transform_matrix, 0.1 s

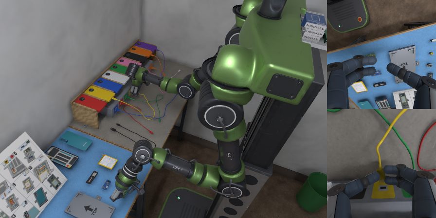R 611 -356 39, 5 -3 -100, 0 100 -3, 7, tips 0 -12 129, 12 12 131, -12 12 131. L 328 331 122, 8 1 -100, 34 94 3, 18, tips 0 18 129, 12 -17 131, -12 -17 131. Base. Camera 76 763 1063, 21 -70 -68, -92 -37 9
right matrix: -0.999 0.001 0.047 0.611 0.000 0.999 -0.034 -0.356 -0.047 -0.034 -0.998 0.039; gripper: 0.007; thumb: 0.000 -0.012 0.129; index: 0.012 0.012 0.131; middle: -0.012 0.012 0.131
left matrix: -0.936 0.344 0.077 0.328 0.345 0.938 0.008 0.331 -0.069 0.034 -0.997 0.122; gripper: 0.018; thumb: 0.000 0.018 0.129; index: 0.012 -0.017 0.131; middle: -0.012 -0.017 0.131
base: 0.000 0.000 0.000

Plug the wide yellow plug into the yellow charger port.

right matrix: -0.999 -0.001 0.051 0.617 -0.003 0.999 -0.034 -0.356 -0.051 -0.034 -0.998 0.036; gripper: 0.000; thumb: 0.000 0.000 0.121; index: 0.012 0.002 0.125; middle: -0.012 0.002 0.125
left matrix: -0.936 0.344 0.077 0.328 0.345 0.939 0.007 0.331 -0.070 0.033 -0.997 0.122; middle: -0.012 -0.018 0.131
